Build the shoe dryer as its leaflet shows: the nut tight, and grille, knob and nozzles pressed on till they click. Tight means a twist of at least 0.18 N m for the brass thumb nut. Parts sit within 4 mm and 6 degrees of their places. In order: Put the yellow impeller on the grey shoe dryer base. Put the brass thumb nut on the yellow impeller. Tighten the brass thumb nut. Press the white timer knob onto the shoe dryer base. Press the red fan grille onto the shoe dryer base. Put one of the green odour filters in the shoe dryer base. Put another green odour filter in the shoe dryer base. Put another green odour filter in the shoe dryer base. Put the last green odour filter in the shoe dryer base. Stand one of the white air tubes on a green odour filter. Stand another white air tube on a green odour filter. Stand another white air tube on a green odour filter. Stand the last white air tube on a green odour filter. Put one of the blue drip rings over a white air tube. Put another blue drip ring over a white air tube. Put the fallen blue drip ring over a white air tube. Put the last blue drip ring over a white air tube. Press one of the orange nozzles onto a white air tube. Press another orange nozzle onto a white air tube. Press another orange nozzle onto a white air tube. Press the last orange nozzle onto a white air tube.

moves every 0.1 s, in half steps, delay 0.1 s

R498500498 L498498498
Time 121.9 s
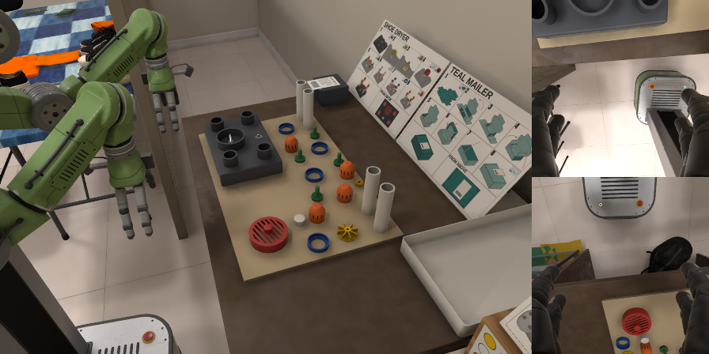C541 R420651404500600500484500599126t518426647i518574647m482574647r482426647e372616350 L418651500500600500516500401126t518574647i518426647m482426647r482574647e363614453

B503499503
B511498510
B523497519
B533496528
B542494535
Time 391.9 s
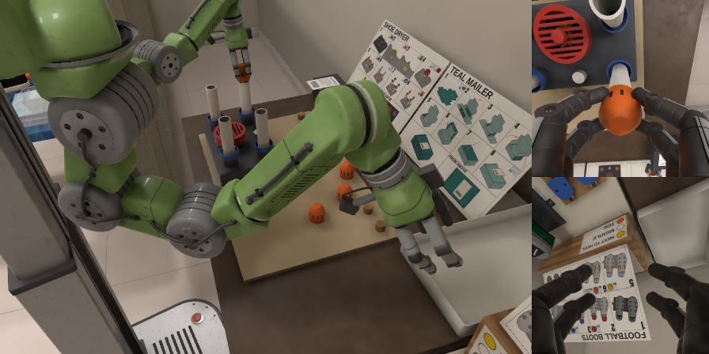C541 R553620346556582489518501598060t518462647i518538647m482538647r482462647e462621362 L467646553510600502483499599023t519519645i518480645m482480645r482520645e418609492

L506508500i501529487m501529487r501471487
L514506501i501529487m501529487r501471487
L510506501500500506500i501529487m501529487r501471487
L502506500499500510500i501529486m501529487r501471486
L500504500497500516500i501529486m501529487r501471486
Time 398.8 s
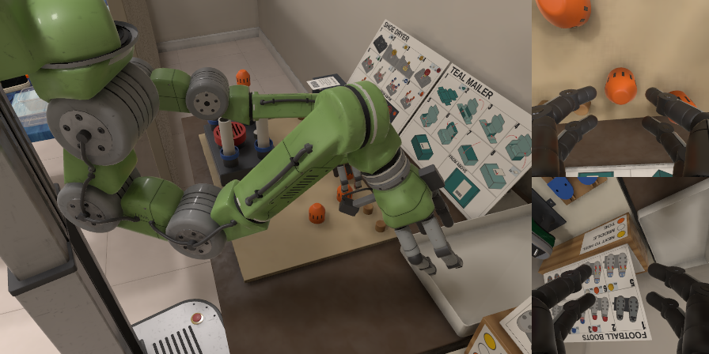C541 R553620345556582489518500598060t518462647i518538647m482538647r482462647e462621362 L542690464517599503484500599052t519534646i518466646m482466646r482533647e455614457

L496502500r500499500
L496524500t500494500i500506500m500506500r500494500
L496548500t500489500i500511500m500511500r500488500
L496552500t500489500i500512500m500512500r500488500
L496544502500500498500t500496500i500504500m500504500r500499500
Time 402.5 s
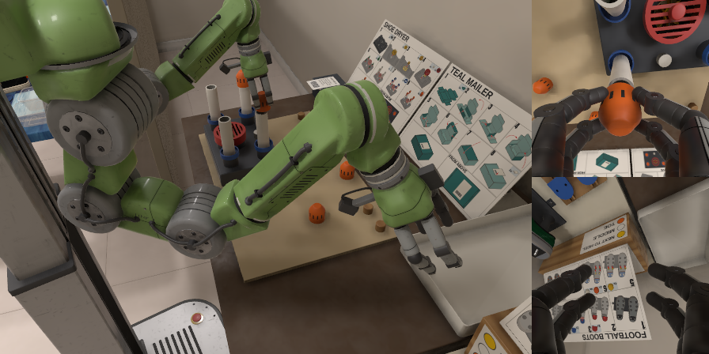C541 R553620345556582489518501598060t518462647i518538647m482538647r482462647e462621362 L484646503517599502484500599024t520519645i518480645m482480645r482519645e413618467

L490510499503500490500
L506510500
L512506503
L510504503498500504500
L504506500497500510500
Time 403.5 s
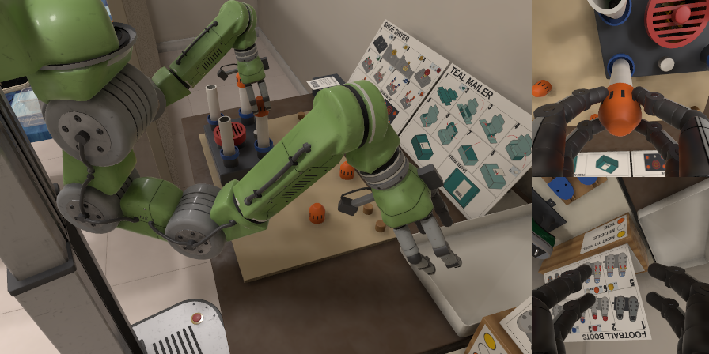C541 R553620345556582489518500598060t518462647i518538647m482538647r482462647e462621362 L483649503515599502484501599024t520519645i518480645m482480645r482519645e413619467

Li501541476m501539478r501461478
Li501541476m501539478r501461478
L496514500i501541476m501539478r501461478
L498524500i501541476m501539478r501461478
L498528500i501541475m501539478r501461478
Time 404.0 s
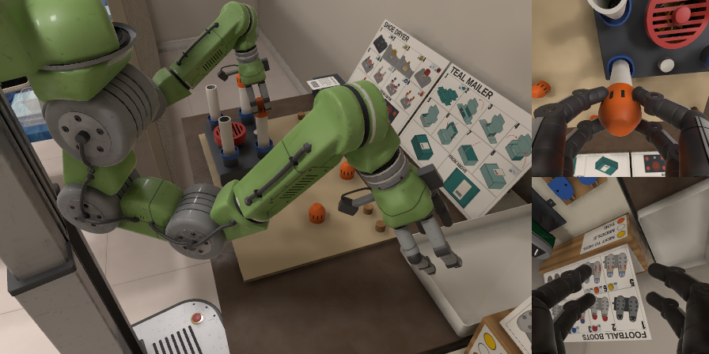C541 R553620345556582489518500598060t518462647i518538647m482538647r482462647e463621362 L483650502515599502484501599024t520519645i518480645m482480645r482519645e413620467

L496530502t498474487i501541476m501539478r501461478
L496532502498500502500
L496530502
hold
hold
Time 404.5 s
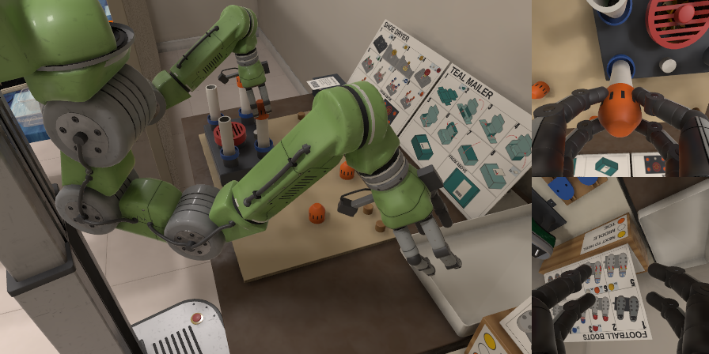C541 R552620345556582489518500598060t518462647i518538647m482538647r482462647e463621362 L484652502516599502484501599024t519519645i518480645m482480645r482519645e413621467

hold
L496514502t500486494i500522491m500522491r500478491
L496500502t500500501i500501500m500501500r500499500
L498498502t500501500i500499500m500499500r500501500
L498498500t499501500i500499500m500499500
Lt499501499i500499500m500499500r500501500
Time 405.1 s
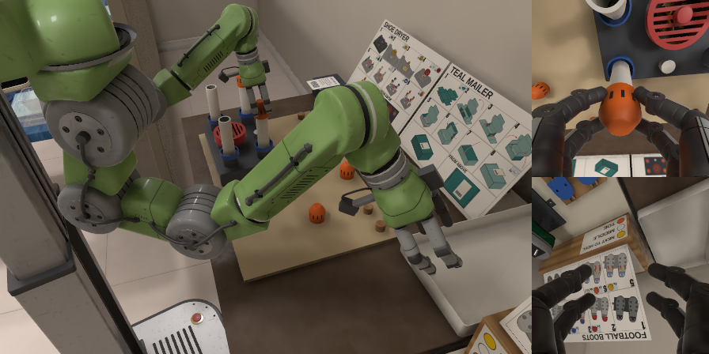C541 R553620345556582489518501598060t518462647i518538647m482538647r482462647e463621362 L484652503514599501483501599028t520521645i518478646m482478646r482521646e413620467

Lt500502500i500498500m500499500r500502500
Lt500509500i500491500m500491500r500510500
Lt500512501i500490500m500489500r500512500
Lt499508501i500493501m500492501r500509501
Lt499502501r500503501
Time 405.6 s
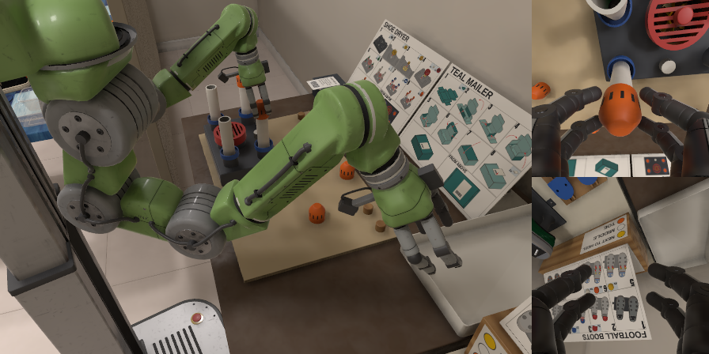C541 R553620345556582489518500598060t518462647i518538647m482538647r482462647e463621362 L483651502514599501484501599044t519530645i518470646m482471646r482529646e413620467

hold
hold
hold
hold
L498478500t500502500i500499500m500499500r500502500
L500450500
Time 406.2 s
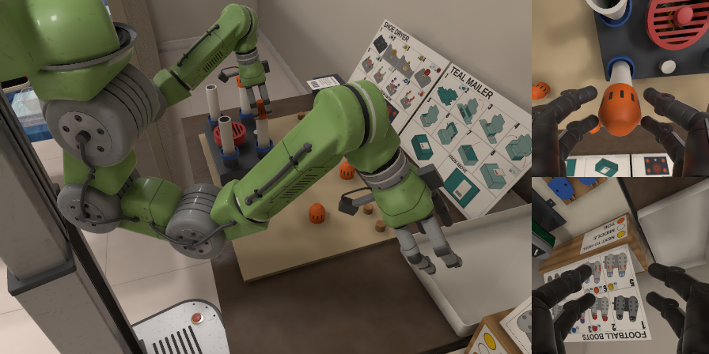C541 R553620345556582489518501598060t518462647i518538647m482538647r482462647e463621362 L483651503514599501484501599049t518532646i518467647m482467647r482532647e413620467

L506420498e519452509
L520408495500496498500
Re500496500 L555446488500492496500e551472513
L586500480500492496500
L598540478502490496500e560514504
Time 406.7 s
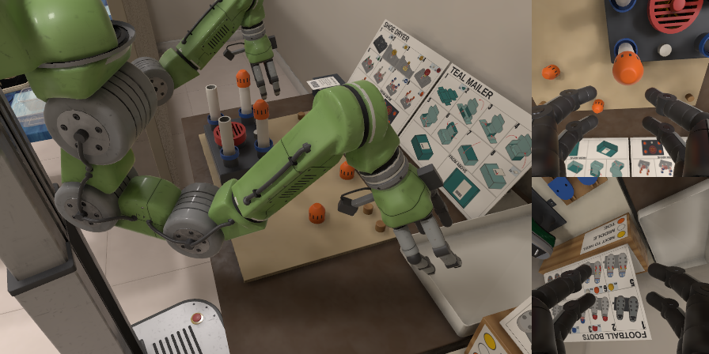C541 R552620345556582489518501598060t518462647i518538647m482538647r482462647e462620362 L492635501516599502480501598051t518534646i518466647m482466647r482534646e420610469

L596562478502488494500
L592574480503488492500
L590574480503488492500
L590574480505488490500
L590576478505488490500
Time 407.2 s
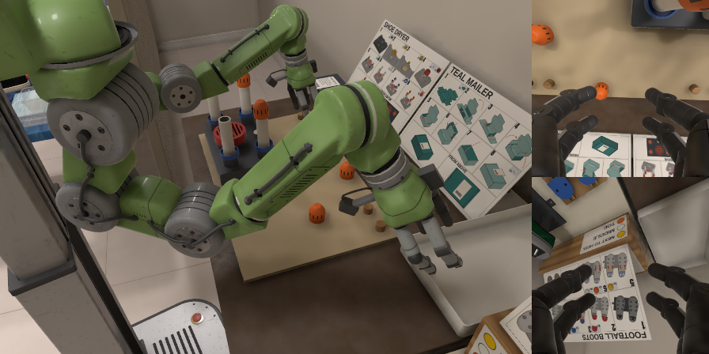C541 R553620345556582489518501598060t518462647i518538647m482538647r482462647e462620362 L519652495518598505469501595052t518534646i518466647m482466647r482534646e436615470

L590576480505490492500
L587576482505490492500
L579578483503492492500
L567576484503494492500
L543562491503496492500
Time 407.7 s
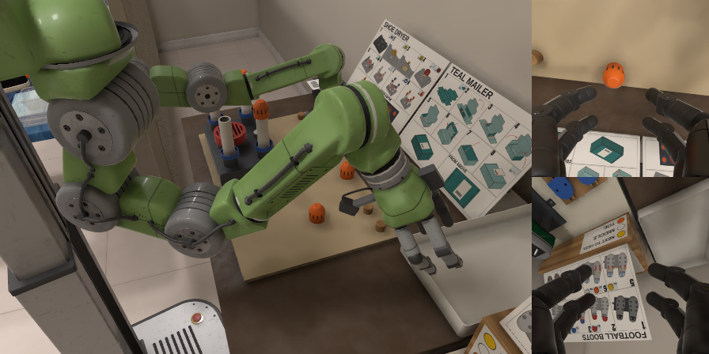C541 R553620345556582489518501598060t518462647i518538647m482538647r482462647e462620362 L543674490521597509461500592052t518534646i518466647m482466647r482534646e452615468

L518544495502498494500
L504522500
hold
L496502502
hold
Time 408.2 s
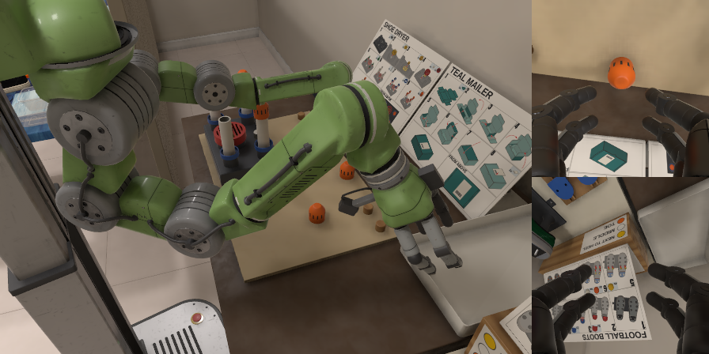C541 R553620345556582489518500598060t518462647i518538647m482538647r482462647e462620362 L547682489523597510459500591052t518534646i518466647m482466647r482534646e457614467

hold
L498498500
R498502502 L498502500
R496514502e506520500 L496514500e502514500
R496528500e506534500 L496528502e500530500
R498532500e504534500 L496532502e500534500
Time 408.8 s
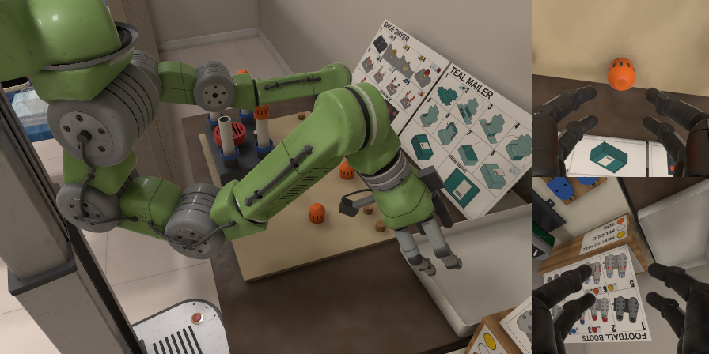C541 R553621345556582489518500598060t518462647i518538647m482538647r482462647e462622362 L547683489524597511459500591052t518534646i518466647m482466647r482534646e457615467

R498520502e504522500 L500518500e502520500
L498506500e502506500
R496498500
hold
hold
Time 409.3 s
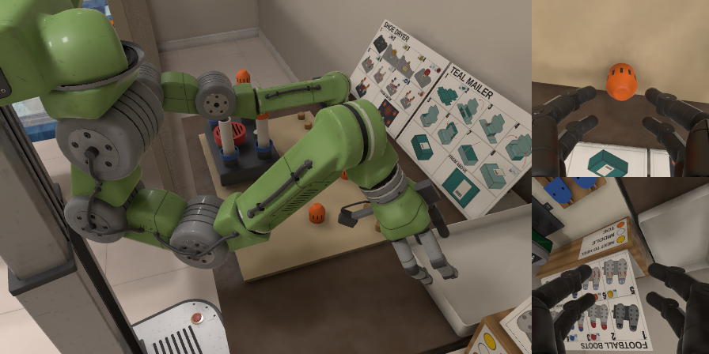C541 R553626345556582489518500598060t518462647i518538647m482538647r482462647e462627362 L547688489523597511459500591052t518534646i518466647m482466647r482534646e457621467

hold
L498528502500498498500t500496500i500505500m500504500r500496500
L496558502t500490500i500510500m500510500r500490500
L494562502t500489500i500512500m500512500r500488500
L496550502t500490500i500511500m500511500r500489500
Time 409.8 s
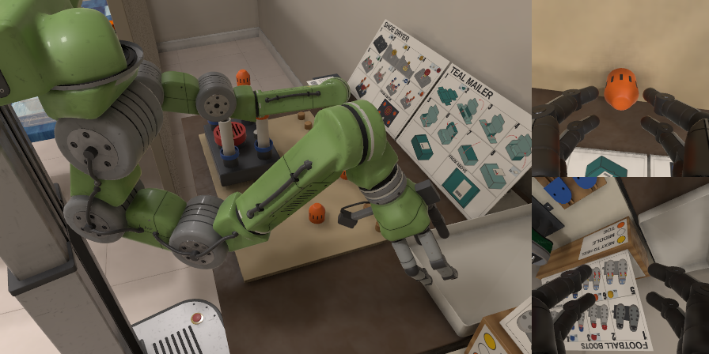C541 R553626345556582489518500598060t518462647i518538647m482538647r482462647e462627362 L547695489524597511458500591043t518530646i518470647m482470647r482530647e457621467

L496528502t500492498i500512497m500512497r500488497
L496508500t500482493i500527488m500527489r500474489
Lt500471485i500541476m500540477r500461478
Lt500470485i500542475m500541476r500460477
Li500541476m500539477
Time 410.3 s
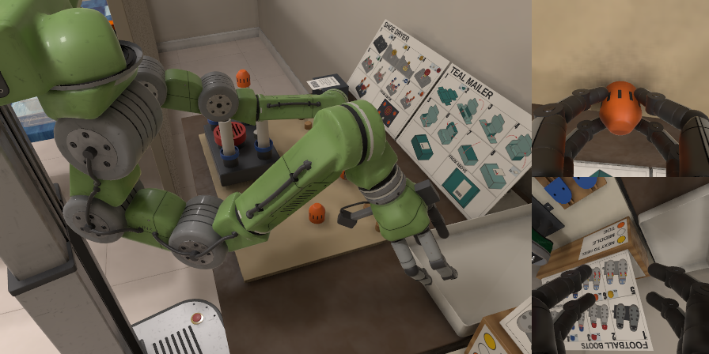C541 R553626345556582489518500598060t518462647i518538647m482538647r482462647e462627362 L547701489524596511458500591026t519521645i518479646m482480645r482520645e459621468

Lt499472486
Lr500462479
R498490502e502492500 L496494502e502488500
R498474502e502476500 L496478502e502474500
R496460500e502462500 L498460500e502462500
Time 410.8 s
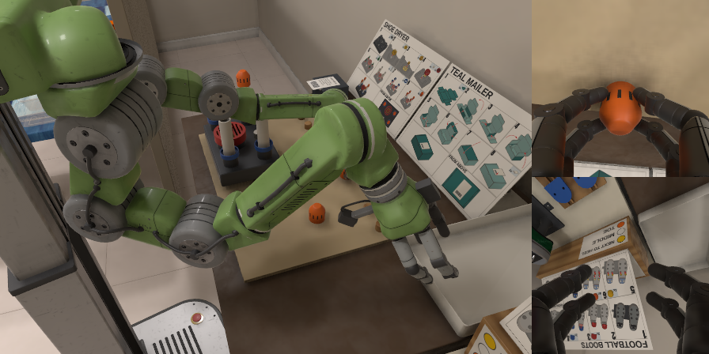C541 R553625345556582489518500598060t518462647i518538647m482538647r482462647e462627362 L547701490524597511458500591025t519520645i518479646m482481645r482520645e459621468

R494450500e504454500 L496448500t499478490i500535482m500532484r500469485e500458500
R494444500e504450500 L494442500t499481492i500530485m500527487r500473488e500454500
R496448502e504452500 L494448500i500530486e502452502
R498452502e504454500 L496454500e504452502
R498456502e502458500 L498456500e506454502
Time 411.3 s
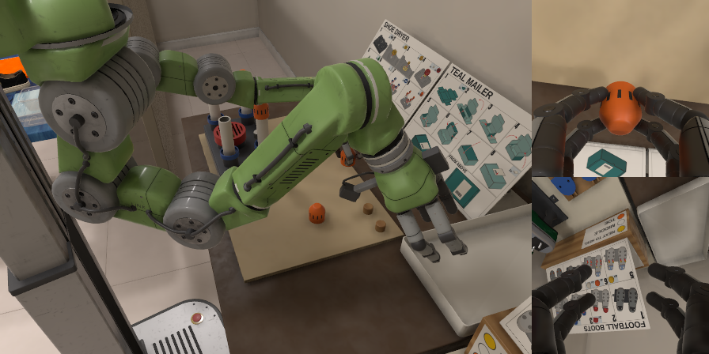C541 R553612345556582489518501598060t518462647i518538647m482538647r482462647e463614362 L547687489524596511458500591025t519520645i518479646m482480645r482520645e458610468

R498458502e502458500 L498456502e504454502
R496460502e500460500 L496460502e504456502
R496468500e498466502 L496468500e506456502
R496484500e498482502 L496484500e506470502
hold
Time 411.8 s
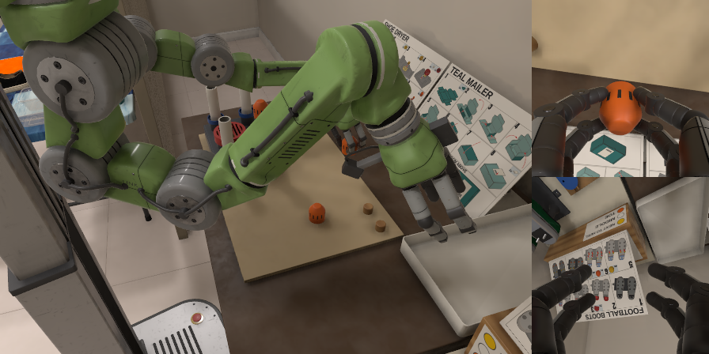C541 R553602345556582489518500598060t518462647i518538647m482538647r482462647e462603362 L547677489524596511458500591025t519520645i518479646m482480645r482520645e459598468

hold
hold
L496496500
hold
L484486493500496500500
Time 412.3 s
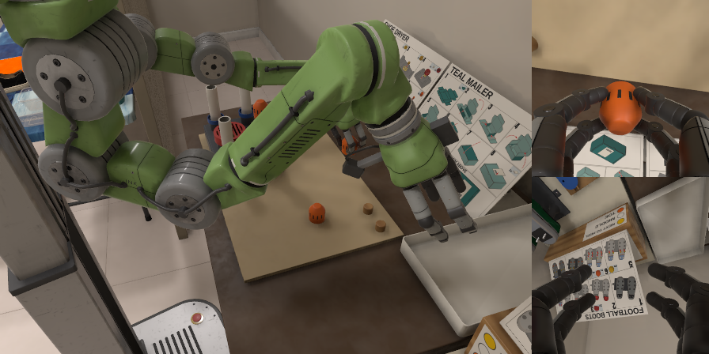C541 R553602345556582489518500598060t518462647i518538647m482538647r482462647e462603362 L547677489524596511458500591025t519520645i518479646m482480645r482520645e459597468

L469472486500488500500i501530485m501528487r501473488
L444462470500476500500t499479491i501532484m501530486r501471487
L423458457498466500500t499476489i501536481m501534483r501467484
L411460450498458502500t499473487i501540477m501537479r501464480
L411462450500452502500t499472486i501541476m501539478r501462479e436526468
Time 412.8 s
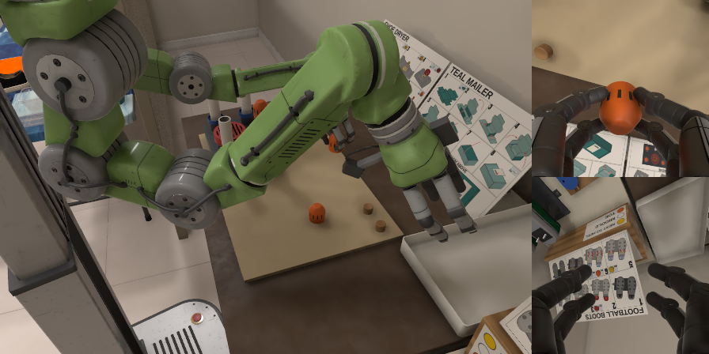C541 R553602345556582489518500598060t518462647i518538647m482538647r482462647e462603362 L534669482522596515441501581025t519520645i518479646m482480645r482520645e446606462

L413466454500448502500i501541476m501539478r501462479e442522472
L412468460498446504500i501541475m501538478r501462479
L412470468498444504500i501541475m501538478r501462479
L411468476498442502500i501541475m501538478r501462479
L408466490498442502500i501541475m501538478r501462479
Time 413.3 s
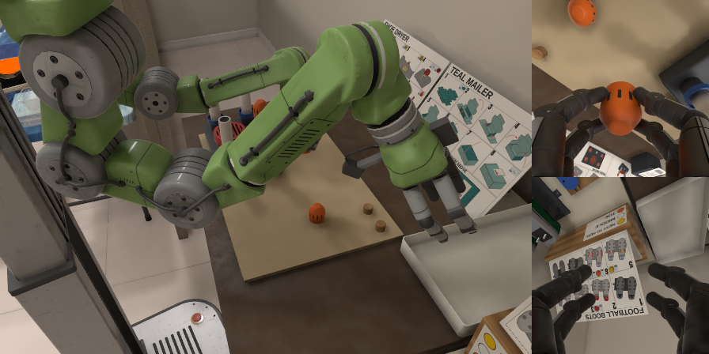C541 R553602345556582489518501598060t518462647i518538647m482538647r482462647e462603362 L510660471512597523409501542025t519520645i518480646m482481645r482520645e428611455

L408466502498442504500i501541475m501538478r501462479
L409466514498442504500i501541475m502538478r502462479
L412466526498442502500i502541475m502538478r502462479
L415466541498444502500i502541475m502538478r502462479
L417468551500444504500i502541475m502538478r502462479e461482509
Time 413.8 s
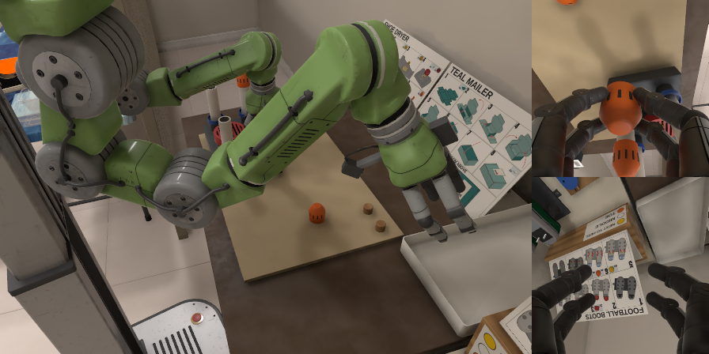C541 R553602345556582489518500598060t518462647i518538647m482538647r482462647e462603362 L486650474500597524401502490025t519520645i518480646m482481645r482520645e412607455

L418470557500446504500t498472486i502541475m502538478r502462479e465494508
L418470561500450502500i502541475m502538478r502462479e465498508
Re500502500 L418476563500454502500i502541475m502538478r502462479e464492506
L420484563500460502500i502541475m502538478r502463479e466496502
L437500548500470502500i502541475m502538478r502463479e474506500
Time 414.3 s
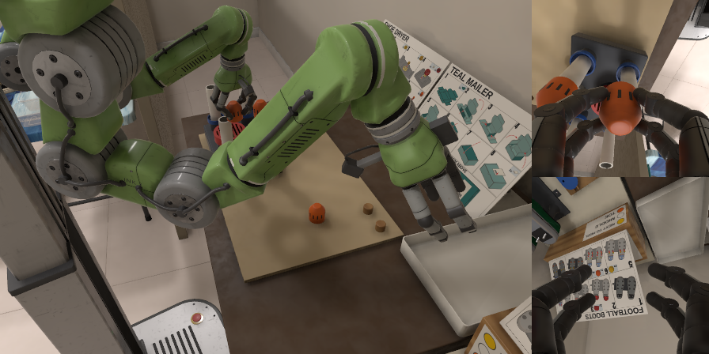C541 R553602345556582489518500598060t518462647i518538647m482538647r482462647e462603362 L464643490489597520415501447025t519520645i518480646m482481645r482519645e401604457

L458514531500480502500i502541475m502538478r502463479
L479514517t499473487i502540477m502537480r502464481
Lt499479491i502532484m502529486r502472488
L496500500t499481492i502530485m502527488r502474489
Li502530485m502527488r502474489
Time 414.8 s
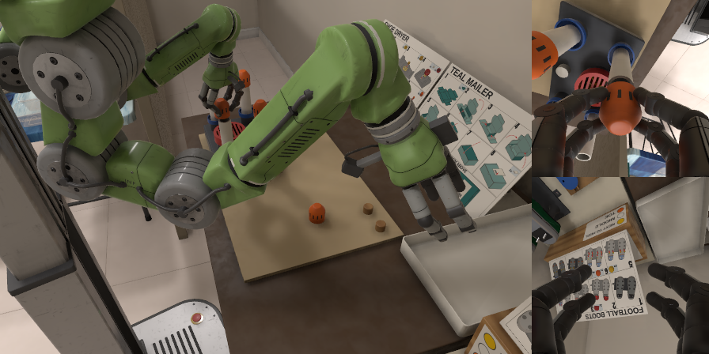C541 R553602345556582489518501598060t518462647i518538647m482538647r482462647e462603362 L456645496486597518422501437025t519520645i518479646m482480645r482520645e397606456

L496500498i502530486m502527488r502474489
L495504492505500490500i502530486m502527488r502474489
L491506483509500479500i502530486m502527488r502474489
L491508485509500481500i502530486m502527488r502474489e457526483
L496510496507500490500i502530485m502527487r502474488e478508493
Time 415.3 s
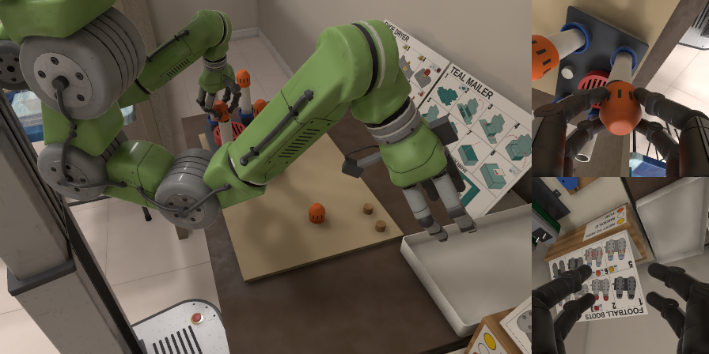C541 R553602345556582489518501598060t518462647i518538647m482538647r482462647e462603362 L456646493495597523423511437025t519521645i518480646m482480645r482520645e392610454

L504508504i502530485m502527487r502474488
L507506509i502530486m502527488r503474489
L508506507496500502500i502530486m503527488r503474489
L504506504494500506500i503530486m503527488r503474489
L500506502491500511500i503530485m503527487r503474488
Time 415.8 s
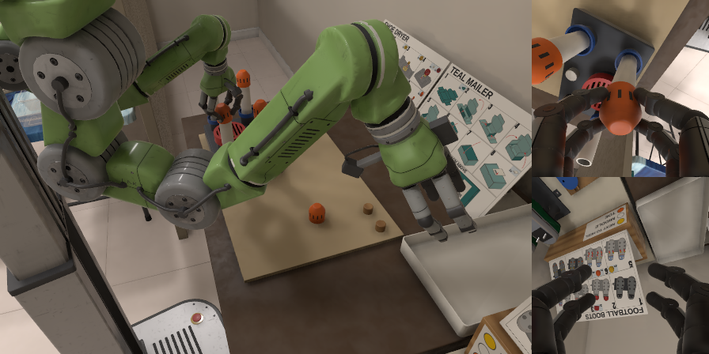C541 R553602345556582489518501598060t518462647i518538647m482538647r482462647e463603362 L457648494496597523423512437025t519521645i518480646m482480645r482520645e390611454

L498506502487500517500i503530486m503527488r503474489
L498506502489500513500i503530486m503527488r503474489
Lt499479491i503532484m503529486r503472487
Lt499476489i502536480m503533483r503468484
Lt499473487i502540477m502537480r503464481
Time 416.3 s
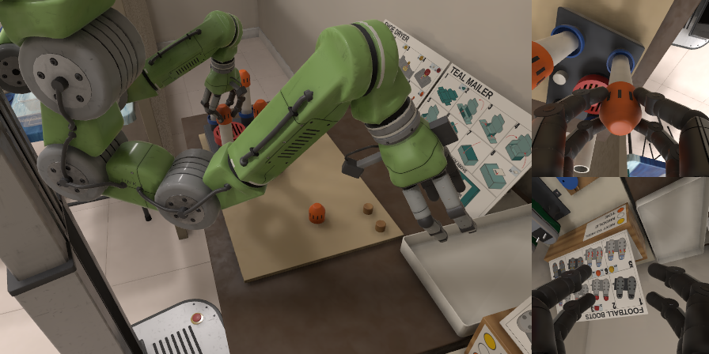C541 R553602345556582489518501598060t518462647i518538647m482538647r482462647e463603362 L457649495487598516422500437025t519520645i518480646m482480645r482520645e397607456

Lt499472485i502541475m502539478r502462479
L496512500i502541475m502538478r503462479
L496522500i502541475m503538478r503462480
L496526500t498472486i502542475m503538478r503463480
L496528500i502542475m503538478r503463480
L494530500t499473486i500541476m500539477r500462478
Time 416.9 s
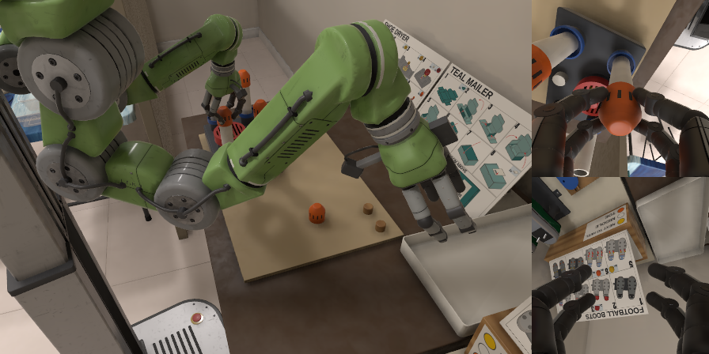C541 R553602345556582489518500598060t518462647i518538647m482538647r482462647e463603362 L457651494487598516422500437024t519520645i518480645m482481645r482519645e396608456

L494528500
L494530500e494506498
hold
hold
hold
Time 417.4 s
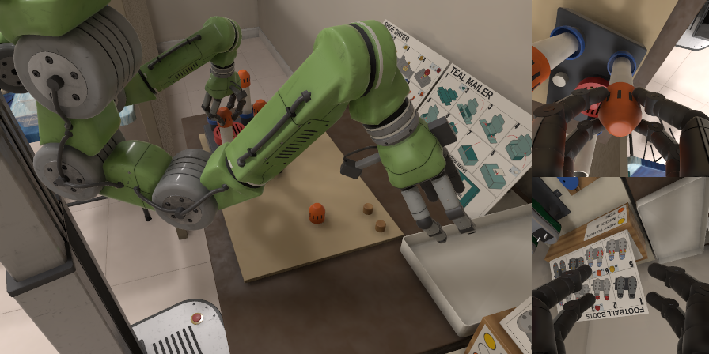C541 R552602345556582489518500598060t518462647i518538647m482538647r482462647e462603362 L458652494488598517422502437024t519520644i518480645m482481645r482519644e396608456

L494514500t499477489i500536481m500534482r500467483
L494500500t500490497i500516495m500516495r500485495
L496498502t500501500i500501500m500500501r500499500
Li500499500m500499500r500501500
Lt499501500i500499500m500499500
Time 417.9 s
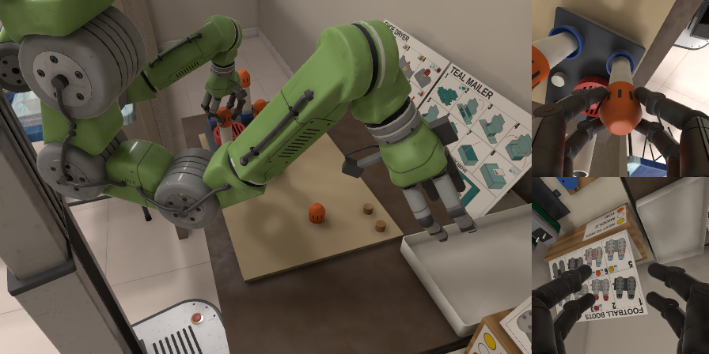C541 R553602346556582489518501598060t518462647i518538647m482538647r482462647e462603362 L457651495487598516422500437028t520522645i518478646m482479646r482521645e396607456

Lt499501500i500498500m500499500r500501500
Lt500504500i500496500m500496500r500504500
Lt500509501i500490500m500490500r500509501
Lt500510501i500489500m500488500r500510501
Lt499505501i500494501m500493501r500507501
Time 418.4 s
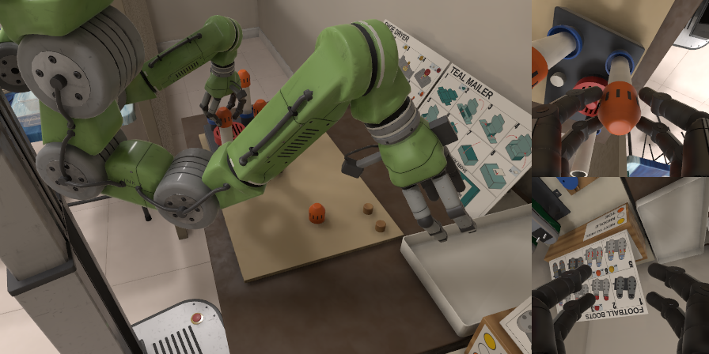C541 R553602345556582489518501598060t518462647i518538647m482538647r482462647e462603362 L457651494487598516422500437042t519529646i518471646m482472646r482528646e396607456

L498498500r500503501
hold
Li500501500
hold
hold
L498500500
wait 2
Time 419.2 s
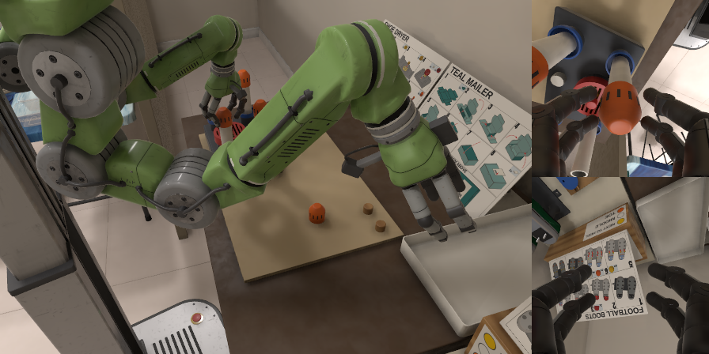C541 R553602345556582489518501598060t518462647i518538647m482538647r482462647e462603362 L457651494487598516422500437049t518532646i518467647m482467647r482532647e396607456

R498494500 L496496500
R498480500e502484500 L496482500e500482500
R496466500e500468500 L498468500e500466500
R496462500e498462500 L498462500e500462500
R496470500e498468500 L498470500e500470500
R498482500 L498484500
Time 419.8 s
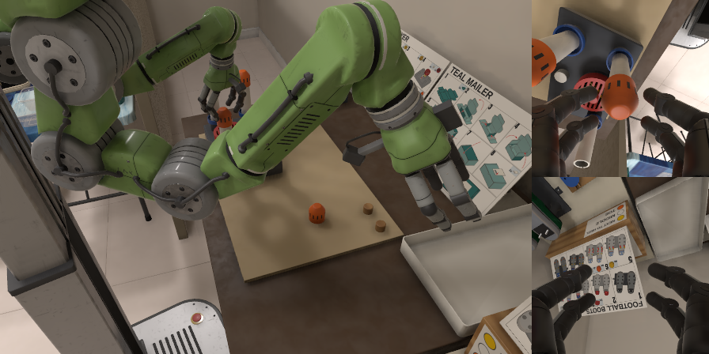C541 R553596345556582489518501598060t518462647i518538647m482538647r482462647e462597362 L457645494487598516422500437049t518532646i518467647m482467647r482532647e396601456

hold
hold
hold
hold
L504482494500498500500t500502500i500499500m500499500r500502500
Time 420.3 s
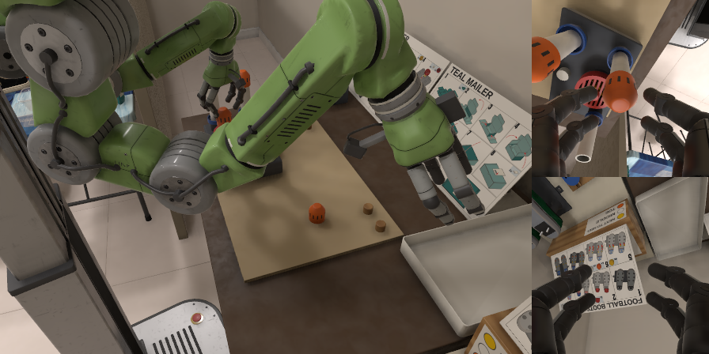C541 R553594345556582489518501598060t518462647i518538647m482538647r482462647e463595362 L457643494487598516422500437049t518532646i518467647m482467647r482532647e396599456

L517468483498496498500
L547480461496494496500e534486508
L574502443494490496500e551496509
Re500498500 L585524433492492493500e558506506
L585544433492498493500
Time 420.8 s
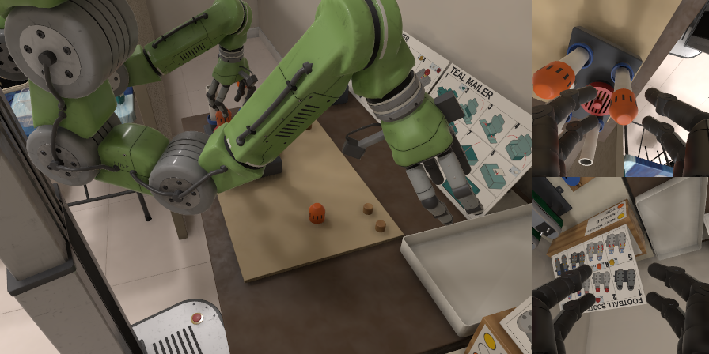C541 R552594345556582489518501598060t518462647i518538647m482538647r482462647e463595362 L467640487488598513426500433051t518534646i518467647m482466647r482534647e403596458

L578562435494502494500
L572570439495504492500
L568574440495506492500
L568574442493506491500
L570576444493506491500
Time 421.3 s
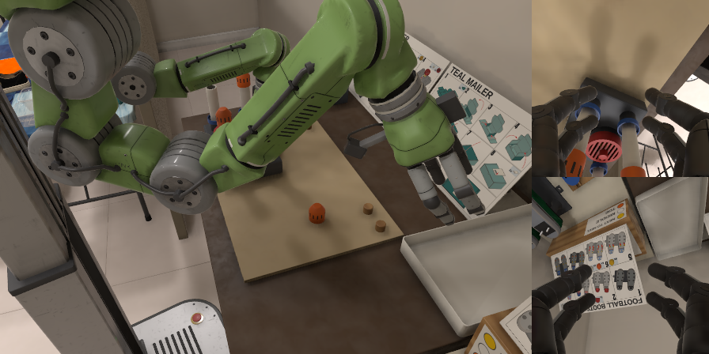C541 R553594345556582489518501598060t518462647i518538647m482538647r482462647e462595362 L489657469492599508425499434051t518534646i518466647m482466647r482534647e418602457

L574576447493506489500
L574574445493506489500
L572570443495504492500
L568566442495500492500
L562560448
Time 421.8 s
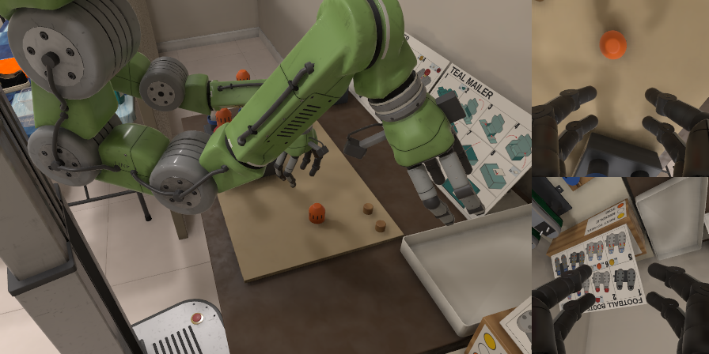C541 R553594345556582489518501598060t518462647i518538647m482538647r482462647e462595362 L510678453496600502422499437051t518534646i518466647m482466647r482534647e435604453

L541550463
L519536481498498494500
L504520494
L500506502
hold
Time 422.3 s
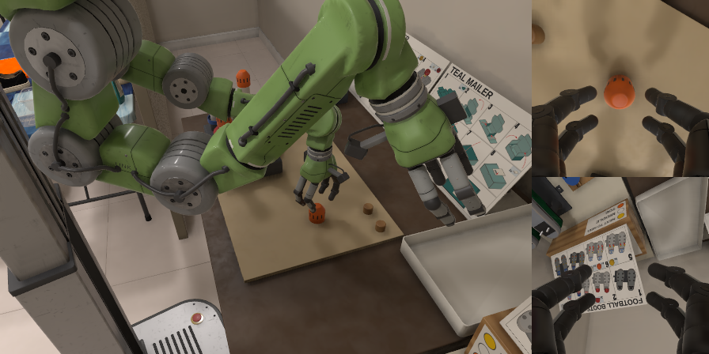C541 R553594345556582489518500598060t518462647i518538647m482538647r482462647e462595362 L520689444499600500423500436051t518534646i518466647m482466647r482534647e447601450

R496498502
L498502500t500498500i500503500m500503500r500497500
L498526500t500492500i500509500m500508500r500492500
L496550502t500489500i500512500m500512500r500488500
L496552504t500489500i500512500m500512500r500488500
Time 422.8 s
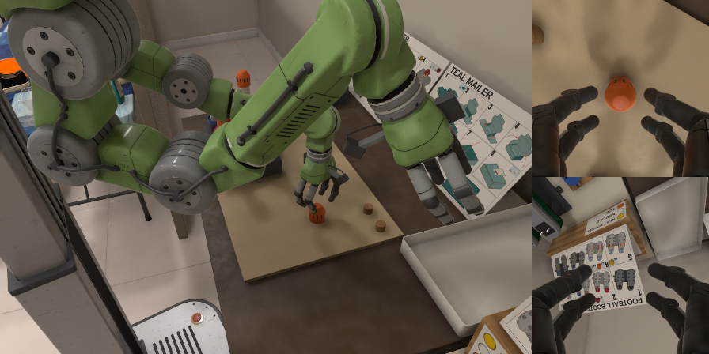C541 R553594345556582489518500598060t518462647i518538647m482538647r482462647e462595362 L520692445500600500423500436046t518531646i518469647m482469647r482531647e448601450

L498542502t500497500i500506499m500506499r500494499
L498524502t500488496i500520493m500519493r500481493e524480500
Lt500476490i500533483m500533484r500465483e512486501
Lt500472487i500537480m500537480r500460479
L496500500500502500500t500471485i500539477m500539477r500458476
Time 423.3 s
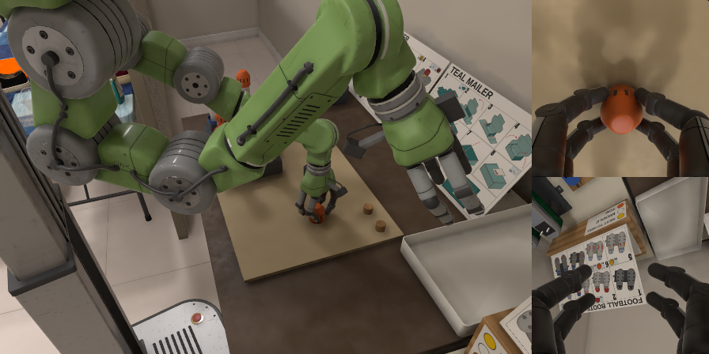C541 R553594345556582489518501598060t518462647i518538647m482538647r482462647e462595362 L520701445500600500423500436024t519521646i518481645m482480645r482522646e454598449

hold
Lt499473486
L496496502
L496476502e476516502
L494448504
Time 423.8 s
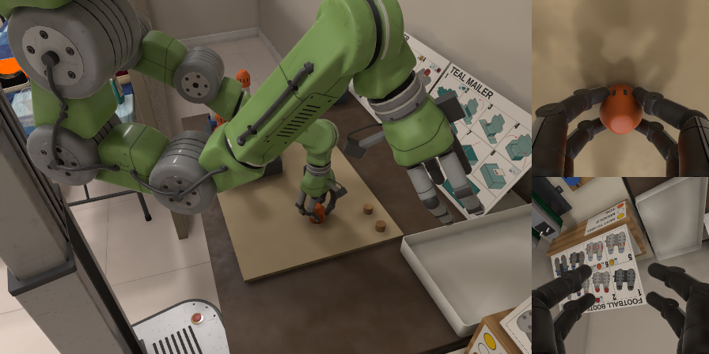C541 R553594345556582489518501598060t518462647i518538647m482538647r482462647e462595362 L520702445500600500423500437022t520519645i518481645m482481645r482521645e454598449

L477418515
L460396529
L447390543
L439396550
L432406554
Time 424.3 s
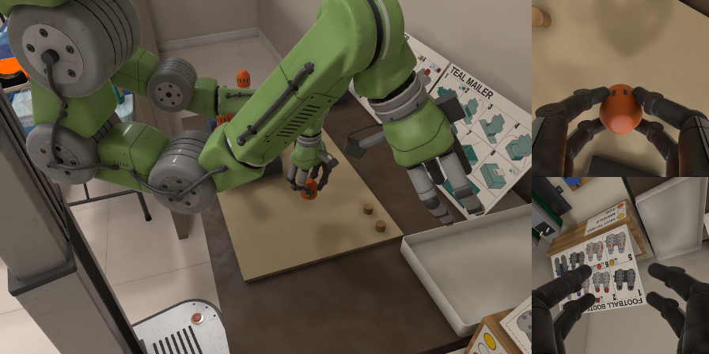C541 R553594345556582489518500598060t518462647i518538647m482538647r482462647e462594362 L513679450501600500422501437022t520519645i518481645m482481645r482521645e436604453

L428412559
L424414563
L422418565
L421422569
L421426573
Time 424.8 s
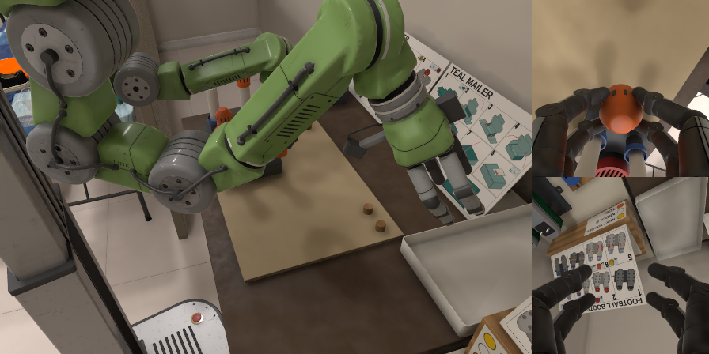C541 R553594345556582489518500598060t518462647i518538647m482538647r482462647e462594362 L494655466502600500422501437022t520519645i518481645m482481645r482521645e416602457

L421432577
L422438583e463482510
L424444589e473490510
L426452593e483486511
L429460600e491486515
